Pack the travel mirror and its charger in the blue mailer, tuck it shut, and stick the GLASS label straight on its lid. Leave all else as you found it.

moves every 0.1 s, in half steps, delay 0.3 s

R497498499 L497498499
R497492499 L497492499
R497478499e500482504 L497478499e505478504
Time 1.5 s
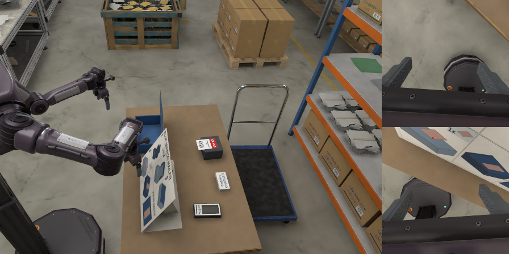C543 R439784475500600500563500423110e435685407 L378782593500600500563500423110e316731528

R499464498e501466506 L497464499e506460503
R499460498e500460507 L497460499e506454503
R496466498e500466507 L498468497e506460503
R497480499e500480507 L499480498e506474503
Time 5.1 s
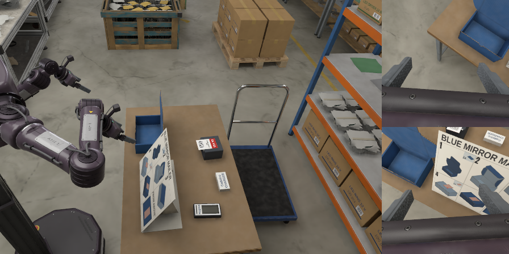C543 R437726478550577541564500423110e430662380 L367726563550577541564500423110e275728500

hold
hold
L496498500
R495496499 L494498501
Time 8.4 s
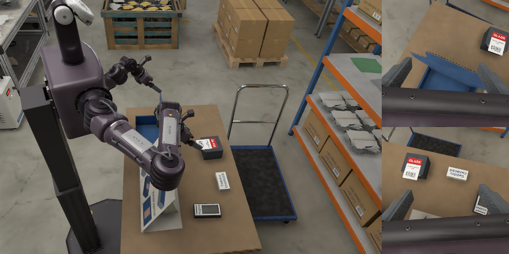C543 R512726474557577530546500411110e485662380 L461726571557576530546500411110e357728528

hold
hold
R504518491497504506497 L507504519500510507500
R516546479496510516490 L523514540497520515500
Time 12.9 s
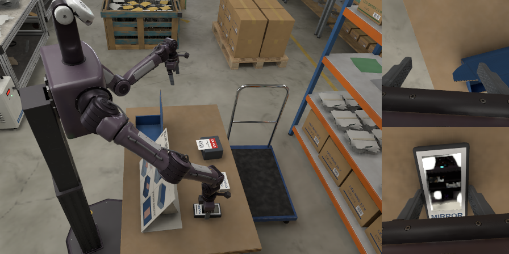C543 R533816436500600500507500400069e490691406 L486740610516599497478500402110e415715552

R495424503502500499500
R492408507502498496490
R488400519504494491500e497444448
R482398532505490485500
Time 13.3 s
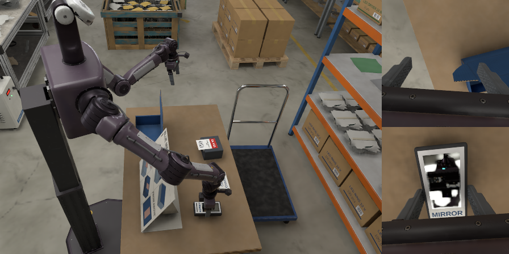C543 R533808437500600500507500400071e491688402 L487740610516599497478500402110e415715552

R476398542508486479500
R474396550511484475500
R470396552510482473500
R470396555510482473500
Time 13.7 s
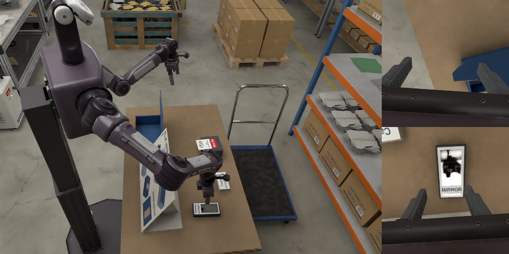C543 R530786442510599504513503401060e489676389 L486740610516599496478500402110e415715552

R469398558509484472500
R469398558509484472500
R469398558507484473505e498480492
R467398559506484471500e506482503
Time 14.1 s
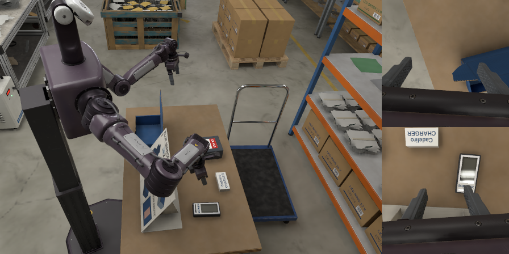C543 R524761454531594515528506404060e482667377 L486740610516599496478500402110e415715552

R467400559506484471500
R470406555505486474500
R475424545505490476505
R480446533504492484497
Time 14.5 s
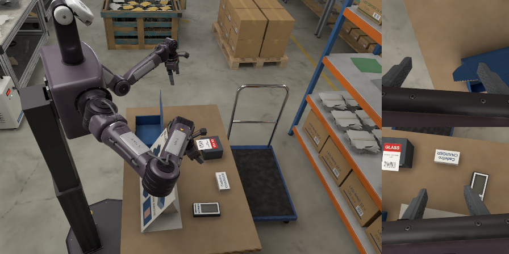C543 R518741465546586523539504408060e481663375 L486740610516599496478500402110e415715552

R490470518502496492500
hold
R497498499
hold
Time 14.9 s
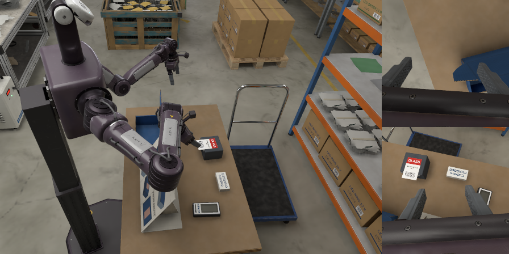C543 R513726474557577530546500411065e485662379 L486740610516599496478500402110e415715552

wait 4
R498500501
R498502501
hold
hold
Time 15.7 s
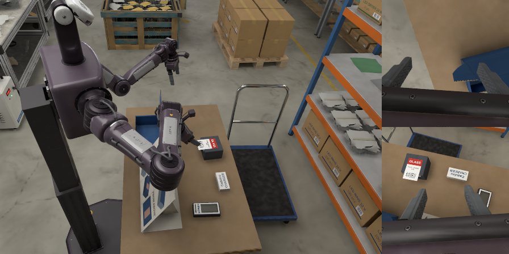C543 R513726474557577530546500411062e485662380 L486740610516599496478500402110e415715552

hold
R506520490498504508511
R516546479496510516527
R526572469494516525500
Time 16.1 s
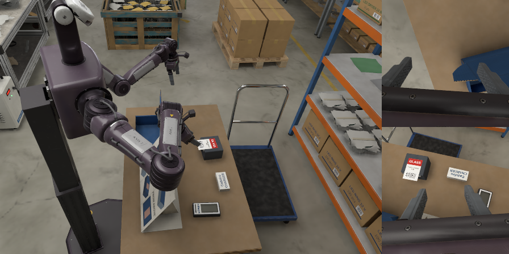C543 R514726474557577530546500411062e485662380 L486740610516599496478500402110e415715552

R531592458490518531536
R532602451490520534500e511512514
R531600447490520534526
R531596442489518532500
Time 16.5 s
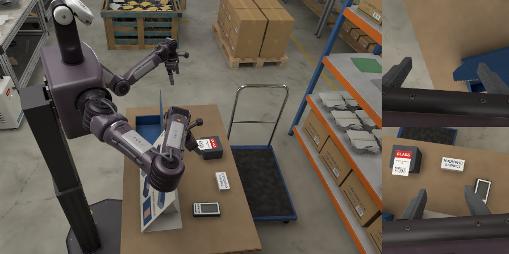C543 R518739469547585522537503407066e485664380 L486740610516599496478500402110e415715552

R525598441490516531500
R520598439492516530500
R512596437491516528500
R502594436493514523500
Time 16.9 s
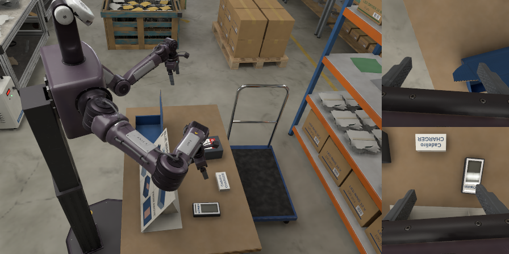C543 R526762457526596509523503403100e487668383 L486740610516599497478500402110e415715552

R491590438495512519500e507528524
R486570448496510514500
R486546464498508508500
R489524481
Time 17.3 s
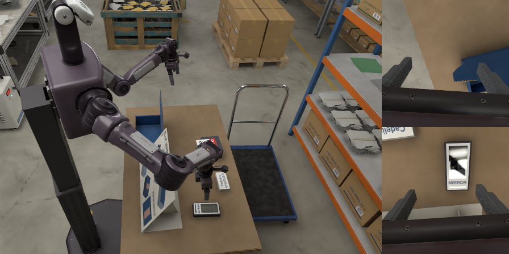C543 R528784443506600501511501401100e489674388 L487740610516599497478500402110e415715552

R495506496
hold
hold
hold
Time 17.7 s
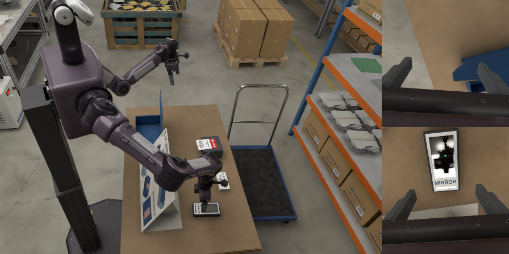C543 R526793437500600500507500400100e489678390 L486740609516599497478500402110e415715552

R502518499
R507540500
R511558503500498500500
R514566504
R513562502
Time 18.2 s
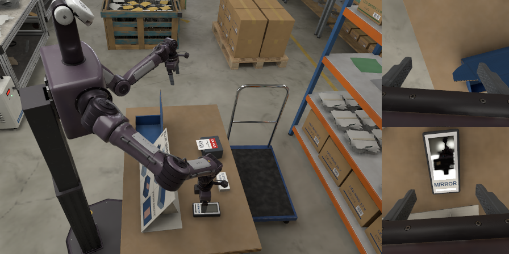C543 R527796437500600500507500400100e489679391 L486740610516599497478500402110e415715552

R510552501
R507538500
R504526500
R502512499
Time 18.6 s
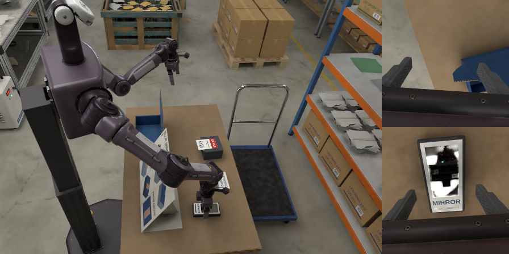C543 R530810437500600500508500400100e490687400 L487740610516599497478500402110e415715552

R500502500
hold
R497498499500500500461
hold
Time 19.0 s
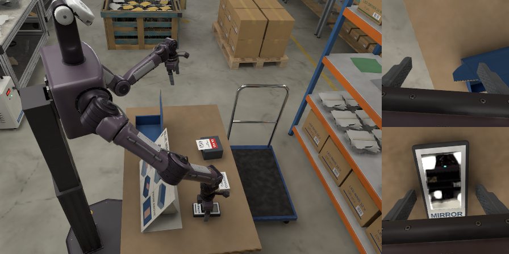C543 R532815437500600500508500400100e490692405 L486740610516599497478500402110e415715552

hold
hold
hold
hold
hold
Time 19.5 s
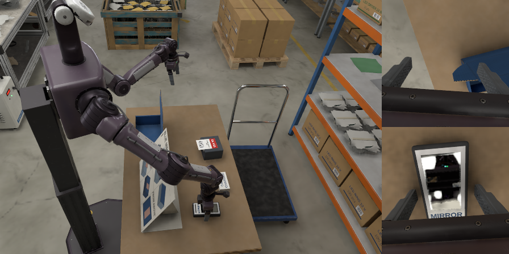C543 R532816437500600500508500400088e490692405 L486740610516599497478500402110e415715552

hold
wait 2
R498472501e508482498
R497446502
R497430502
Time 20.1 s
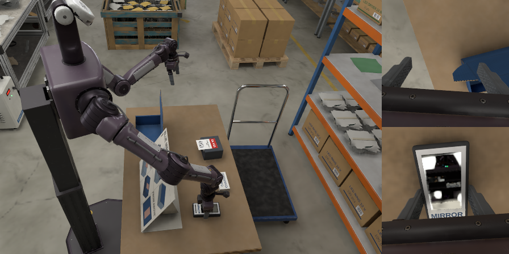C543 R532816437500600500508500400069e490692405 L486740610516599497478500402110e415715552

R495420503501498497500
R495406508503496494500
R492398514506492487500
R489392525509488481500
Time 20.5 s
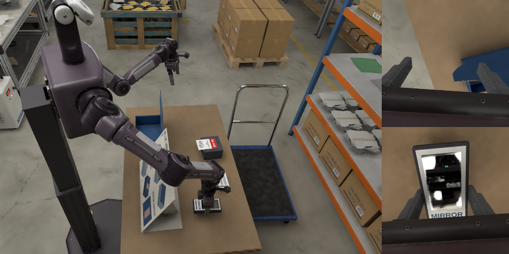C543 R531802437501600500508500400069e490683397 L486740610516599496478500402110e415715552

R483388538511484475500e477450446
R474390550509482472500e480454458
R467396561509484472500
R465400567509484472500
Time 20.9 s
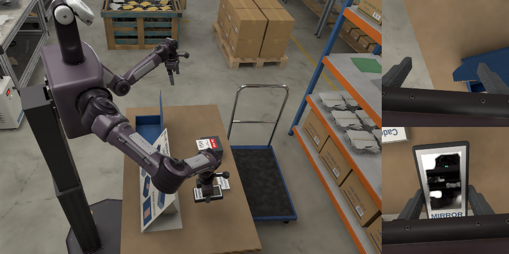C543 R530778442515599507517504402069e485671382 L486740609516599496478500402110e415715552

R465400567509484472500
R464400565509484472500
R464400565508484470500
R465400563506484471500
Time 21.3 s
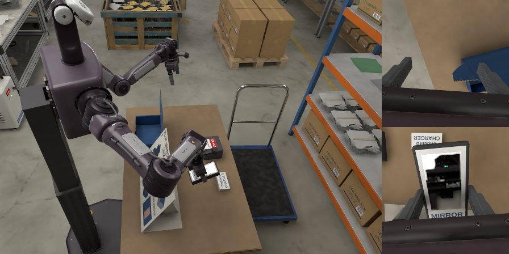C543 R524758454533593515529505404069e482666377 L486740610516599496478500402110e415715552

R467402559505486474500
R474420546505490476500
R482442532503492482500
R491468517e516492516
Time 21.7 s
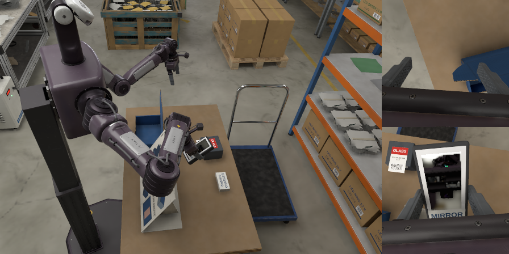C543 R516736468550583525541503409069e482663376 L486740610516599497478500402110e415715552

R496488505501498497500
hold
hold
hold
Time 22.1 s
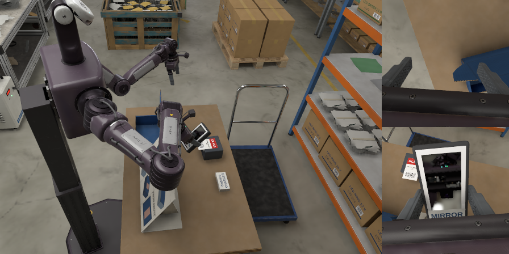C543 R513726474557577529546500411069e485662380 L486740610516599496478500402110e415715552

hold
B500500498
B502500490
B504500480
B505499469
